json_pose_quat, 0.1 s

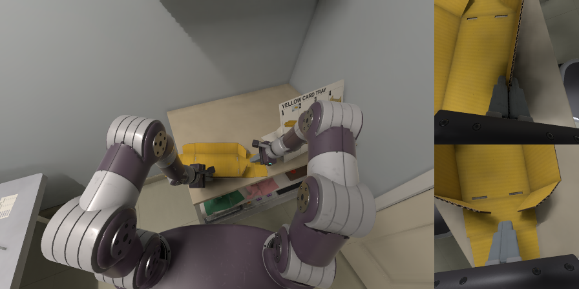R 463 -178 52, 23 43 -88, 97 -1 25, 0. L 384 31 34, 36 -47 -81, -91 0 -41, 6. Base. Camera 18 -2 737, 62 0 -79, -1 -100 0
{"right": {"position": [0.463, -0.178, 0.052], "rotation": [0.067, -0.668, -0.701, -0.240], "gripper": 0.000}, "left": {"position": [0.384, 0.031, 0.034], "rotation": [0.024, 0.634, -0.708, 0.310], "gripper": 0.006}, "base": [0.000, 0.000, 0.000]}

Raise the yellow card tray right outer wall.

{"right": {"position": [0.455, -0.225, 0.050], "rotation": [0.047, -0.674, -0.703, -0.224]}, "left": {"position": [0.384, 0.031, 0.033], "rotation": [0.024, 0.634, -0.708, 0.309], "gripper": 0.000}, "base": [0.000, 0.000, -0.001]}
